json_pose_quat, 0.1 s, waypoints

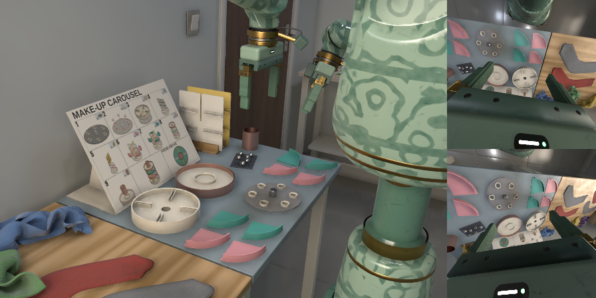R 332 -246 1058, 14 45 -88, -45 82 35, 110. L 348 -14 1139, 0 0 -100, 0 100 0, 110. Base. Camera -160 852 1440, 52 -75 -40, -81 -58 3
{"right": {"position": [0.332, -0.246, 1.058], "rotation": [0.118, -0.209, 0.948, 0.210], "gripper": 0.110}, "left": {"position": [0.348, -0.014, 1.139], "rotation": [0.001, 0.000, -1.000, 0.000], "gripper": 0.110}, "base": [0.000, 0.000, 0.000]}

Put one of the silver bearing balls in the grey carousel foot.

{"right": {"position": [0.331, -0.264, 1.055], "rotation": [0.097, -0.273, 0.943, 0.165]}}
